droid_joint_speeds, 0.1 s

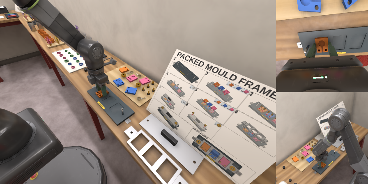R joints -3 38 109 0 33 11, 443 -45 32, 0 0 -100, -14 -99 0, 40. Torso joints 437. Camera 193 -479 482, 57 44 -69, 63 -78 2

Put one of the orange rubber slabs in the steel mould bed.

[0.00, 0.04, -0.01, 0.00, -0.02, 0.00, 0.73, 0.000]
